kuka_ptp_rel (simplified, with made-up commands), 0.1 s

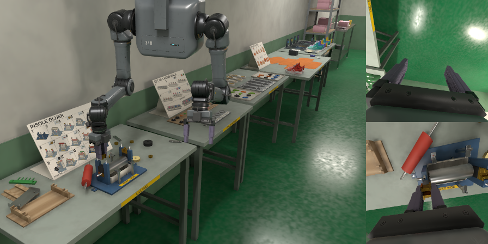R joints -5 0 -3 96 -23 -91 -50, 392 -195 162, -1 0 -100, -97 25 1, 23. L joints -11 6 0 126 1 -95 0, 417 279 328, 34 8 -94, 2 100 10, 94. Torso joints 714. Base. Camera 1595 571 908, -88 -27 -38, -30 95 2

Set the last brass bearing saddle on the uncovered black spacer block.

R: PTP_REL {A1 0.23, A2 0.12, A3 -0.24, A4 -0.53, A5 0.10, A6 0.34, A7 0.14}
R: GRIP(10.2)
